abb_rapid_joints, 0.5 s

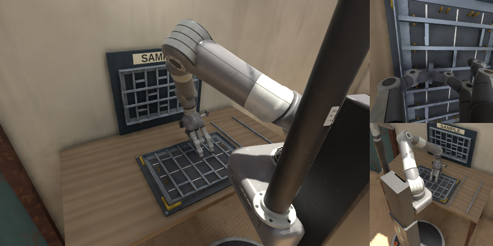R joints -66 58 -51 109 30 62 137, 480 174 56, -15 -19 -97, -95 -26 20, 3, tips 0 -16 157, 30 95 176, 0 11 160, -30 95 176. Torso joints 809. Base. Camera -283 420 680, 82 -20 -53, -21 -98 3
MoveAbsJ [-66.3,58.3,-51.2,108.7,30.3,62.2,137.1], vmax, fine, tool0;
g_MoveTo 2.9;
Set_thumb [0.0,-15.6,157.3];
Set_index [30.3,94.5,176.3];
Set_middle [0.0,10.6,159.7];
Set_ring [-30.3,95.0,176.0];
Set_torso [808.8];
Set_base [0.0,0.0,0.0];

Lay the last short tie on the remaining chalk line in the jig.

MoveAbsJ [-81.3,57.6,-51.1,114.6,31.1,63.1,147.4], vmax, fine, tool0;
g_MoveTo 0.0;
Set_thumb [0.0,-0.8,148.2];
Set_index [30.3,94.6,176.2];
Set_middle [0.0,-12.1,144.8];
Set_ring [-30.3,94.9,176.1];
